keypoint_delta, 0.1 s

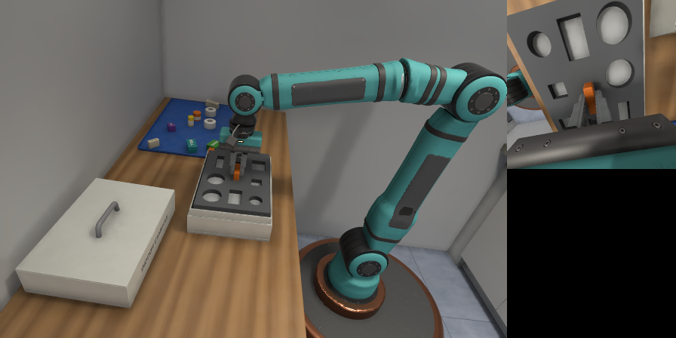R 14 509 749, 0 100 0, -100 0 4, 15. Base. Camera 1442, 7 55 83, 99 -12 0

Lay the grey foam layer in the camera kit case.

R500501499511500501489500503 B500500500
